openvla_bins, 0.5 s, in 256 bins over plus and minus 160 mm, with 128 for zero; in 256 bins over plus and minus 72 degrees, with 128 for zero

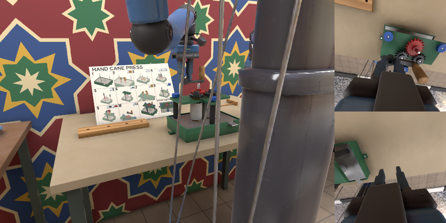R 398 -108 943, 2 96 29, 92 -13 38, 34. L 70 -134 807, 1 96 28, 91 -13 39, 25. Base. Camera 337, -2 -96 -29

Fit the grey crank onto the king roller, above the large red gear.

128 128 128 128 128 128 91 173 113 169 128 125 127 1 128 128 128
